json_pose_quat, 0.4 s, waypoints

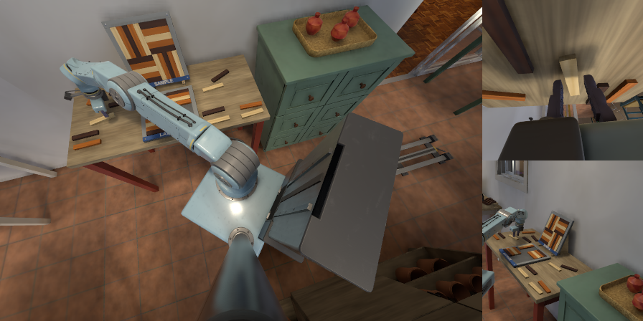R 809 -2 41, 14 23 -96, -86 51 0, 30. Camera -33 135 685, 17 -32 -93, -88 -48 0
{"arm": {"position": [0.809, -0.002, 0.041], "rotation": [0.116, -0.489, 0.862, 0.065], "gripper": 0.030}}

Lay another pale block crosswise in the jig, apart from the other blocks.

{"arm": {"position": [0.809, 0.000, 0.021], "rotation": [0.114, -0.488, 0.863, 0.065]}}
